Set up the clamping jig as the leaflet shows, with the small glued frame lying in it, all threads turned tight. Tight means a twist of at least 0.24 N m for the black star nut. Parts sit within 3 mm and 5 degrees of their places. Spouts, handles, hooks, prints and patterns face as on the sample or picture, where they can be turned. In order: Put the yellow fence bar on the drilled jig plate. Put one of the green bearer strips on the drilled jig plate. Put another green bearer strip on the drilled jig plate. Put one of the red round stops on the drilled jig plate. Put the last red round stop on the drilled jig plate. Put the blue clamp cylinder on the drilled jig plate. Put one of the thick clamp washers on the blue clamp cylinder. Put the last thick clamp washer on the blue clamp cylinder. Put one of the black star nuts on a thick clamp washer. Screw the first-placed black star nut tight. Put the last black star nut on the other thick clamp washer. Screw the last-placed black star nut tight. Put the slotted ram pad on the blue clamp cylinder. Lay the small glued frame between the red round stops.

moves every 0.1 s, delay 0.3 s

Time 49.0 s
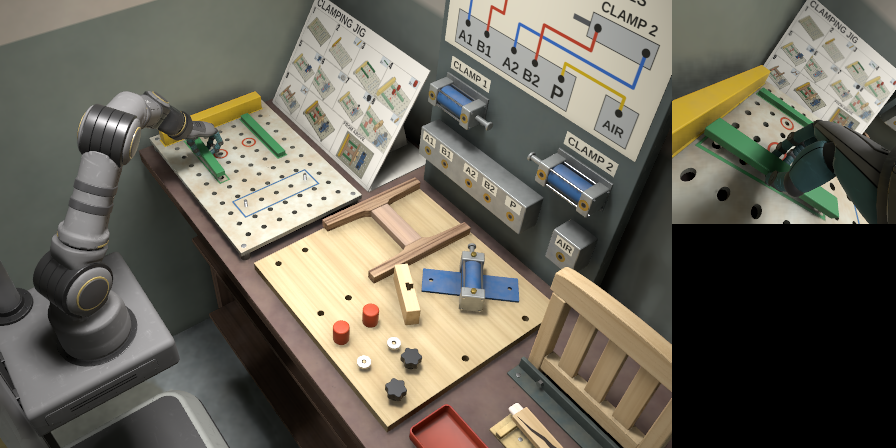C546 R418753562492598517589499545016t513523605i522550606m503553604e403671471

hold
hold
R501512498
hold
R501509498
R501504498
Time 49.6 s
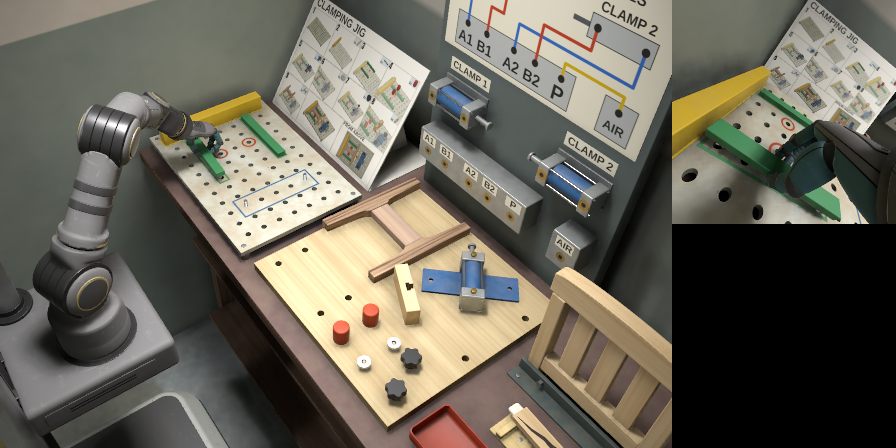C546 R418753562492598517589499546016t511523604i517550606m502552604e403671471

R501498498
R502492498
R501490499
R501490499
R500493500
hold
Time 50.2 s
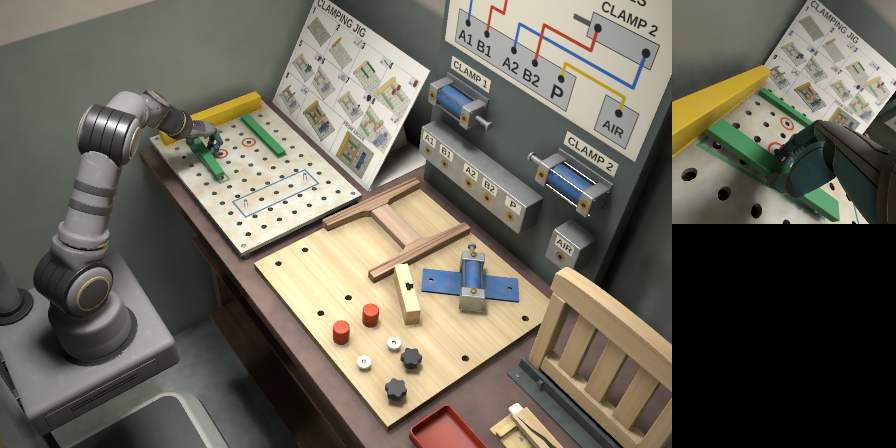C546 R418753562492598516589500545016t511523604i517551606m502552604e403671470

hold
R501499499
hold
hold
R501501500500497501500
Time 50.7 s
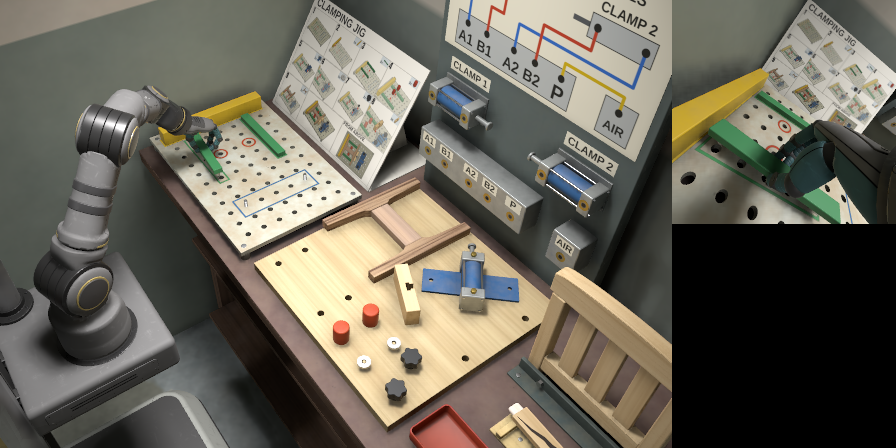C546 R418750562492598516589500545016t511523604i517551606m502552604e403670469

R501502500501494501500
R501504500501492502500
R502504500501493502500
R501505500501495501500
R501507500
R501511499
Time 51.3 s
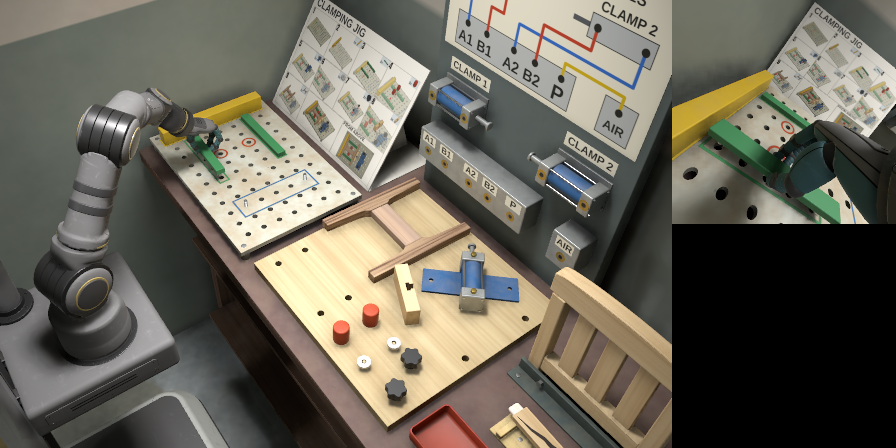C546 R418751562490598516586501551016t511523604i517551606m502552604e403670469

R501514499
R501512499e505505504
hold
hold
hold
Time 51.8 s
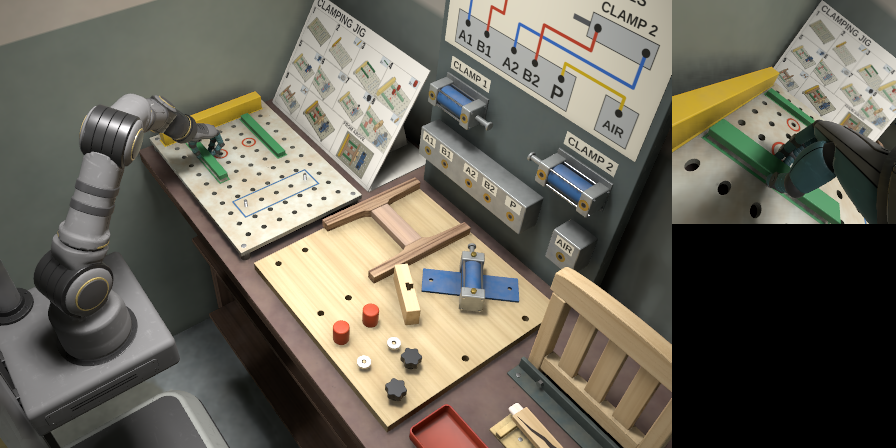C546 R418755562489598516584501554016t511523604i517551606m502552604e404671470

hold
Rt502514497i500490497m501496499
Rt499500500i500499500m500499500
R500498500t500499500i500501500m500501500
R500497500t500499500i500502500m500502500
R500494500t500499500m500503500
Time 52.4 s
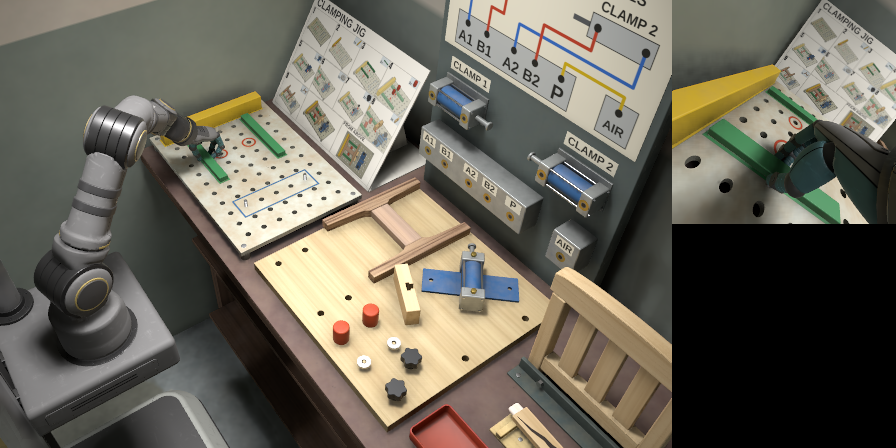C546 R418757562489598516584501554017t511522605i517551606m502553605e406672470

R501492499t500498500i500502500m500503500
R501487499t501493499i500510499m500508500
R502483497t502490499i500514499m500513500
R507479490501504501500t502492499m501510500
R515477480502508501500t501496500
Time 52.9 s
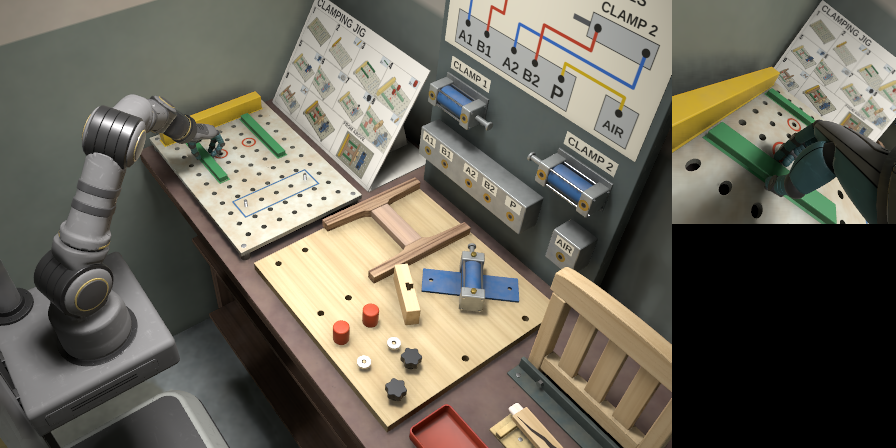C546 R418755562489598517584501554022t510520605i517554606m502555605e405671470

R525480466503514502500
R532484455504519502500
R537489449504521502500i501500500
R538493447505522502500
R538495446505522502500
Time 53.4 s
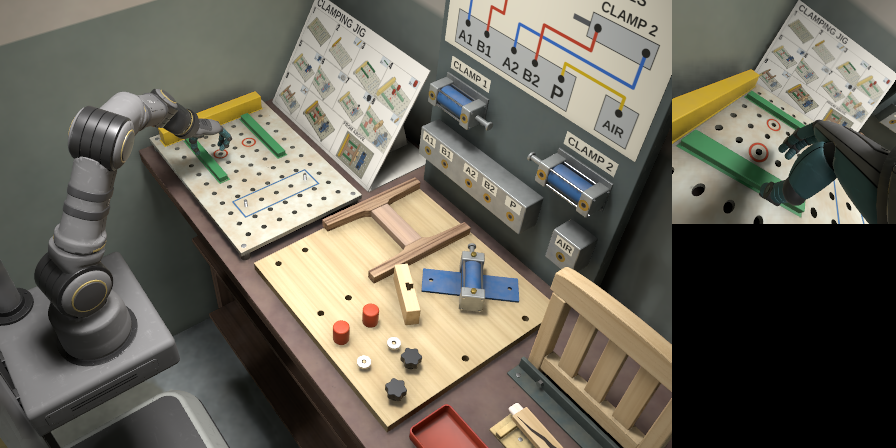C546 R423746555489597520590501544044t512511604i517567605m503567605e403667463

R538496446505523501500
R538497446505523501500
R538497447505523500500
R538497447505523500500
R538497447505523499500
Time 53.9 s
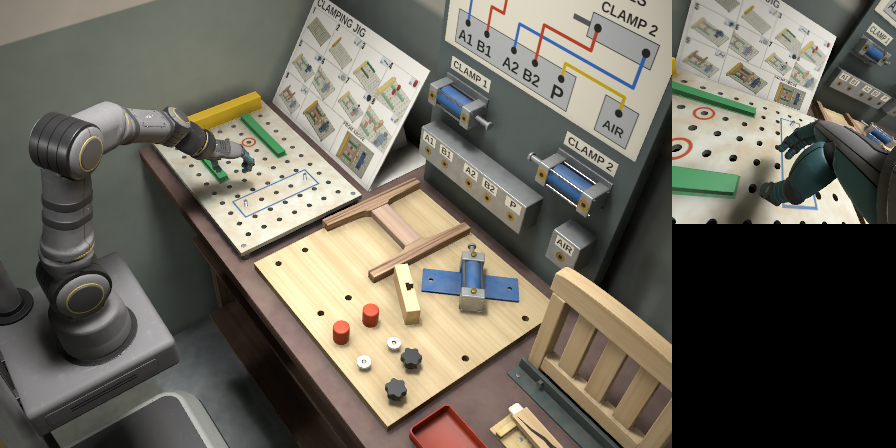C546 R440744533495595530599501513044t512511604i518567605m503567605e395660450

R538497447505522499500
R538497447505522498500
R538497447505522498500
R537497447505523498500
R537496448505523498500
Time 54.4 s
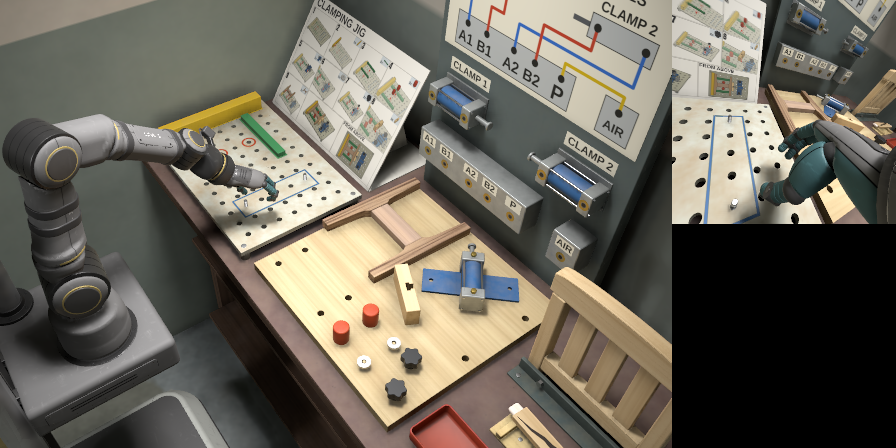C546 R456742511507592538598501480044t512511604i518567605m503567605e388658443

R537497448504523497500
R538497448504522497500
R538497448504522497500
R537497448504523496500
R537497448504523496500
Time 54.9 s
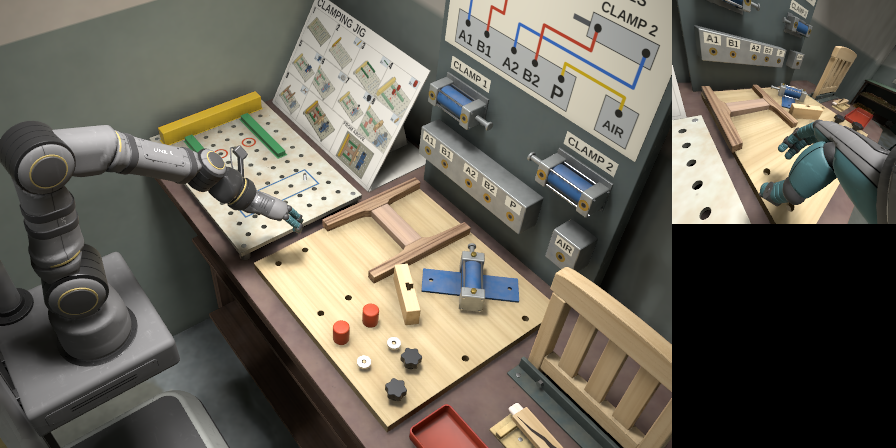C546 R473741489523589540586501449044t512511604i518567605m503567605e387658440

R537497448503523495500
R538498448503522495500
R537499449503522495500
R537500449503522495500
R535504452502521495500
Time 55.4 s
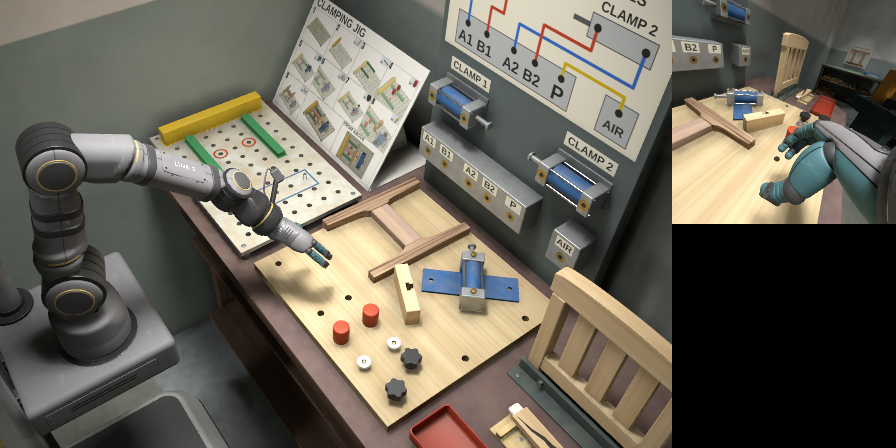C546 R489740467540585535565500424044t512511604i518567605m503567605e392658440

R532509457501519496500
R523513470501514497500
R513515482501509498500e520507499
R506511492
R502507497
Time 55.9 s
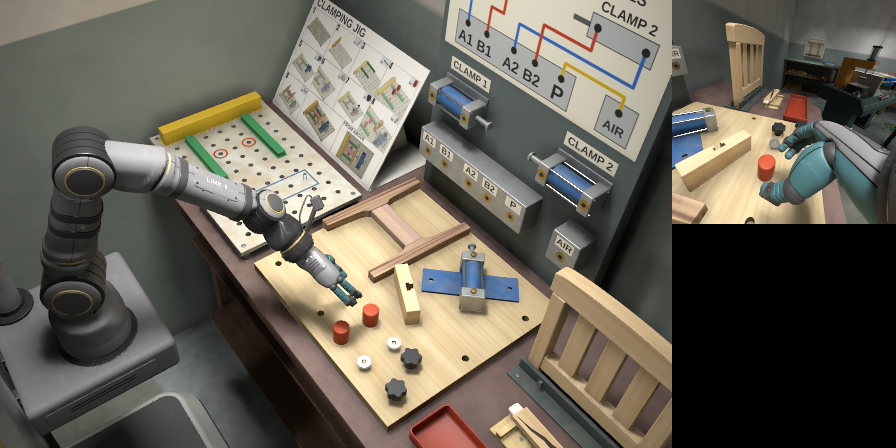C546 R505741446554581523539500408044t512511604i518567605m503567605e403661441

hold
hold
hold
hold
hold
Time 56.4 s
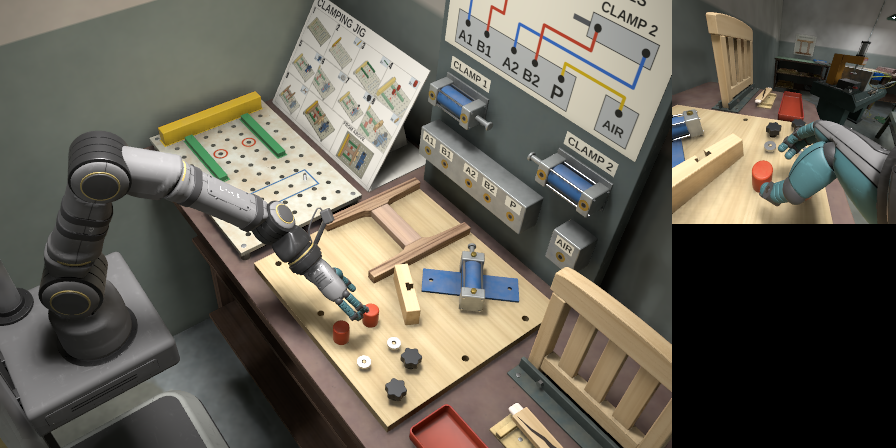C546 R507745443556580521534500406044t512511604i518567605m503567605e409663440

R500501501
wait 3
R506501500
R511503500
R516505500
R517507500
R513511500
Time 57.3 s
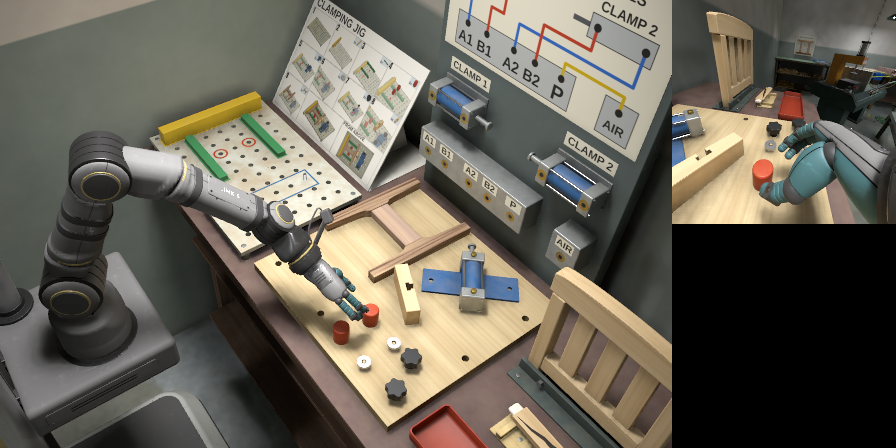C546 R507745443556580521534500406044t512511604i518567605m503567605e409663441

R507517500
R503521500
R501522500
R500517500
R500512500
